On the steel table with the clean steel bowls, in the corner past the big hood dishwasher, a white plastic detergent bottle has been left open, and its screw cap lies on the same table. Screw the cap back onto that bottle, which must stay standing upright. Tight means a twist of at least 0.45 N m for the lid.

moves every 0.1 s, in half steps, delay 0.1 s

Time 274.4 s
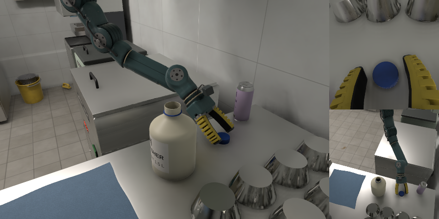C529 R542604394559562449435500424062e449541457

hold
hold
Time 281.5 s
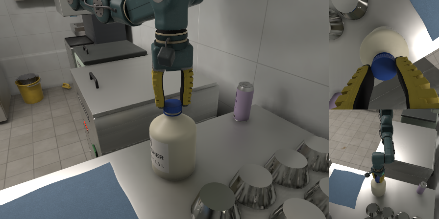C529 R503560367500600500400500506037e462513429

R500508503498606499500
R500508503500604500500
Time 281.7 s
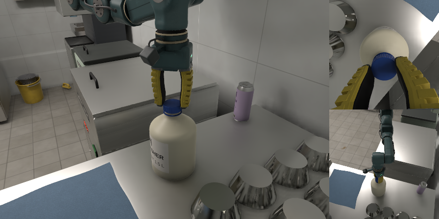C529 R503560367500600500406500534036e462513429

R502510501501604498500
R502510501501606498500
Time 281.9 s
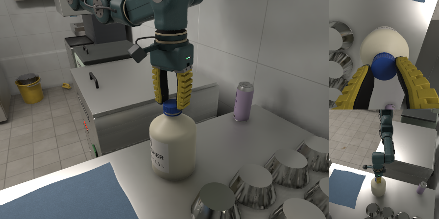C529 R502560367500600500432500573036e462513430

R500510503500606500500
R502510501500604500500
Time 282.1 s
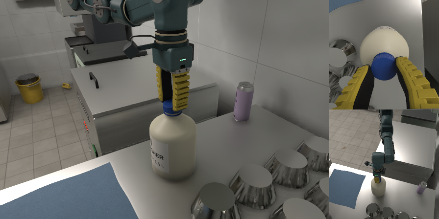C529 R502560368500600500465500594036e462513430

R502510501501604498500
R502510501501606498500
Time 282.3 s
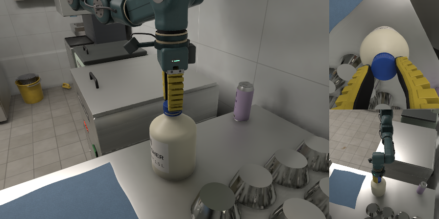C529 R502560368499600500493500600036e462513430

R502510501498606499500
R502510501498604499500
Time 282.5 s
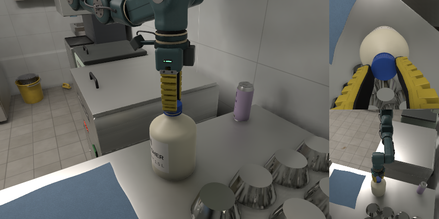C529 R502560368500600500530500595036e462513429

R502510501501604498500
R500510500501606498500
